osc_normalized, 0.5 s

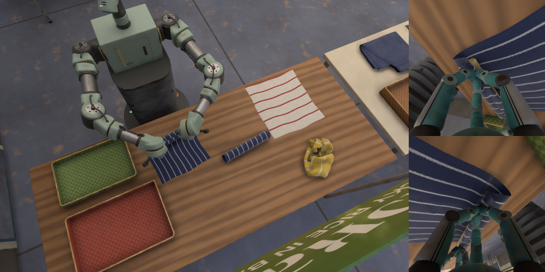R 550 -78 53, -28 0 -96, -96 -3 28, 0, tips 0 -3 146, 5 9 147, -7 2 141. L 517 90 56, -33 0 -94, 94 7 -33, 1, tips 0 6 147, 5 -7 145, -10 -5 145. Base. Camera 993 -27 1203, -34 16 -93, 41 91 1

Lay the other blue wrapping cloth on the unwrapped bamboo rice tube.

[0.006, 0.003, -0.015, 0.000, 0.000, 0.000, 0.76, 0.000, 0.000, 0.000, 0.000, 0.000, 0.000, 0.000, 0.000, 0.000, 0.020, -0.001, -0.014, -0.009, 0.025, 0.001, 0.48, 0.000, 0.000, 0.000, 0.000, 0.000, 0.000, 0.000, 0.000, 0.000, 0.000, 0.000, 0.000]
